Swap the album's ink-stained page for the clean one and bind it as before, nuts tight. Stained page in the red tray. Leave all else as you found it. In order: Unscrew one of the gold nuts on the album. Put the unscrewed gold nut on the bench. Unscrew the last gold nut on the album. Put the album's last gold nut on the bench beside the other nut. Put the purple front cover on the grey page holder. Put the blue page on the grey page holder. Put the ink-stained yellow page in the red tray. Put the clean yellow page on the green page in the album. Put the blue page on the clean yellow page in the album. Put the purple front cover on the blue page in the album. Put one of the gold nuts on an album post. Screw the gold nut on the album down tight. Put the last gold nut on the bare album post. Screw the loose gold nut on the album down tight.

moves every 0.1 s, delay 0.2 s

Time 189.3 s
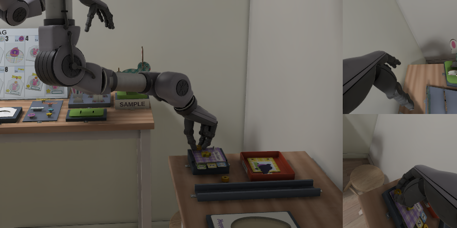C518 R518640608499600500589501546012t515535624i522563625m505561625r488543556l472540551e431570555 L426582782500600500427500431096t515512623i526395624m505394625r484394622l460398603e364554701

R501499501500555499500
R501499501499556499500
R502500501499556500500
R502500501499553500500t500508498i500496499m500497499
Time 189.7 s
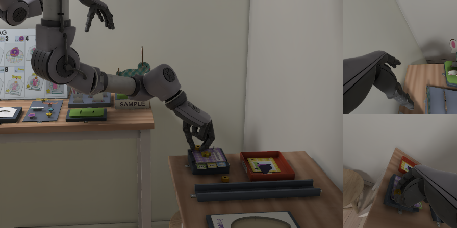C518 R518640609500600501595501469012t515534624i522563625m505560625r488543556l472540551e431571572 L426582782500600500427500431096t515512623i526395624m505394625r484394622l460398603e364554701

R502499500499543500500t500502500i500499500m500499500
R501499500499526500500t501500500i500501500m500501500
R501500500499499501500i500502500
R500501500499474501500t501500499i500502500m500501499
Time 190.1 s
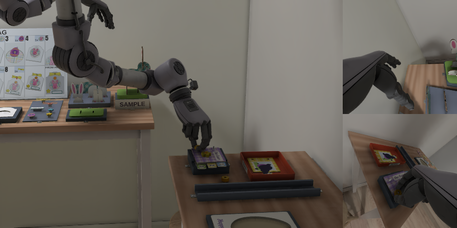C518 R518640609501600500553500415014t514532624i522562625m505561625r488543556l472540551e441569585 L426582782500600500427500431096t515512623i526395624m505394625r484394622l460398603e364554701

R499501499500456501500i500502500
R499500498500447501500t500498499i500504500m500504500
R499500498500444500500t500497500i500502500
R499499499501444500500
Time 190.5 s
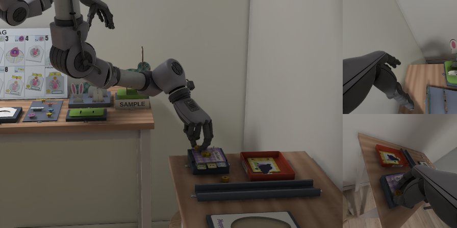C518 R518640609500600500584500446018t515531624i522565625m505563625r488543556l472540551e432571574 L426582782500600500427500431096t515512623i526395624m505394625r484394622l460398603e364554701

R499499499501444500500t500498500i500499500r500499502l500499502
R500499499501445500500t500498500r500499505l500499504
R501500499501447500500i500500501r500497506l501498505
R501499499501448500500i500501500m500501500r500498506l500498505
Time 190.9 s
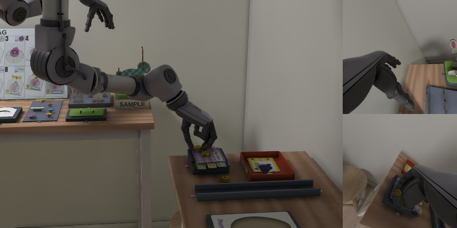C518 R518640609499600499597501523023t515528624i522566625m505566625r488542557l472539552e430570557 L426582782500600500427500431096t515512623i526395624m505394625r484394622l460398603e364554701

R500499499501447500500t500499501r500499505l500499504
R500499500501447501500l500500503
R501499501501445501500r500500502
R502499501501443501500r500500501
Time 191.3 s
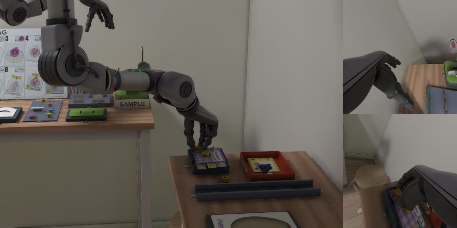C518 R518641608501600498554501584025t515527624i522567625m505567625r489540564l473537558e444567544 L426582781500600500427500431096t515512623i526395624m505394625r484394622l460398603e364554701

R501499500501443501500
R501498500501443502500t500502499m500499500r500500501
R501498501501443502500t500506499i500497500m500495500
R502498502501443502500t500505500i500501500
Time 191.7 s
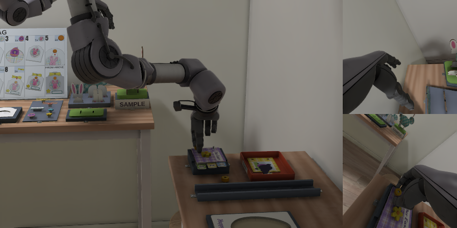C518 R518641608502600499475502597025t515527625i522567625m505567625r489540565l473538559e464564549 L426582781500600500427500431096t515512623i526395624m505394625r484394622l460398603e364554701

R500499502500452502500m500495500
R500499501500464501500t500503500m500501500
R499499500500489501500t500500499i500500501m500499500
R499499499499515501500t501505499i500497500m500497499r500500499
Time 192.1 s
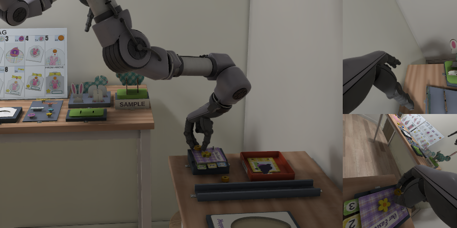C518 R519640608501600500416500554018t515532624i522568625m505563625r489540566l473538559e474563568 L426582782500600500427500431096t515512623i526395624m505394625r484394622l460398603e364554701

R499501498499535500500t501510497i500494499m500493498r500500497l500500497
R499501499500547500500t501512496i499493498m500493497
R498501499501553500500m500493497r500500497
R498500500501554500500t501510497m500493497r500500497l500500498
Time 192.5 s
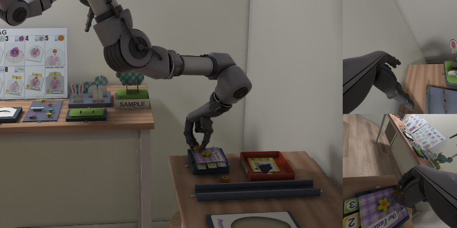C518 R519640608501600499434501575013t515535623i522565625m505562625r489540564l473538557e469564556 L426582782500600500427500431096t515512623i526395624m505394625r484394622l460398603e364554701

R498500501501554500500r500500497l500500498
R498500501501555499500r500500497l500500498
R499500501501554499500r500501497l500501498
R499500502501554499500
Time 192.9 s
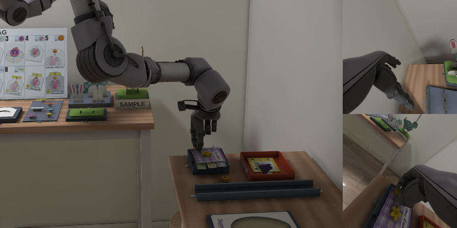C518 R518640608500600499507501600013t515536623i522565625m505561625r489540561l473538555e453566543 L426582781500600500427500431096t515512623i526395624m505394625r484394622l460398603e364554701

R499500502501554499500t501511497m500494498r500501498l500501498
R499500502500552499500
R499500502500550499500i500494499m500496499r500501498l500501498
R500500503500552498500
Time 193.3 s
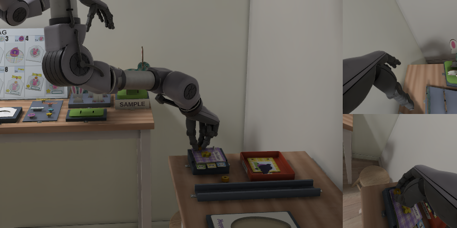C518 R518640608499600500575501566012t515536623i522565625m505560624r488541558l473539552e435569550 L426582782500600500427500431096t515512623i526395624m505394625r484394622l460398603e364554701

R500500503500553498500t502512496i499493498r500501499l500501499
R501500503500553499500
R502500503500554499500
R503499503499554499500t503512496i500495499r500501500
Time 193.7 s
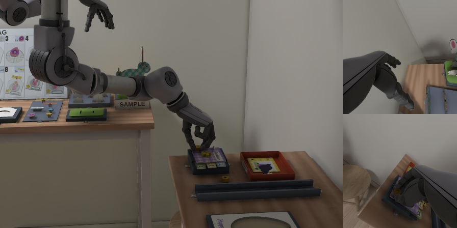C518 R517641608499600500600501497011t514536624i522564625m505559624r488542556l472540551e429571566 L426582781500600500427500431096t515512623i526395624m505394625r484394622l460398603e364554701

R503499502499546500500t502506499i500498500m500499500
R503499501499537500500t501500500i500501500m500501500r500499500
R503499501500514499500r500499500
R502499501500488500500t501501500i500502500m500501500
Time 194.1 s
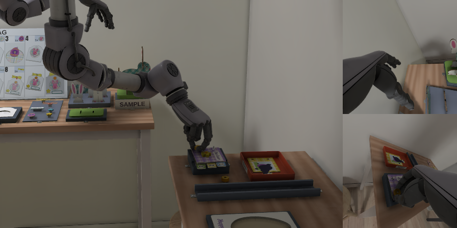C518 R517641609500600500573500431012t513534624i522564625m505559625r488543556l472540551e437570581 L426582782500600500427500431096t515512623i526395624m505394625r484394622l460398603e364554701

R500501499500466500500t501501499i500502500m500501499
R501500500500453500500t500500499i500503500m500502499
R499500499500445500500t500498499i500503500m500503500
R500500499500443500500i500502500m500503500
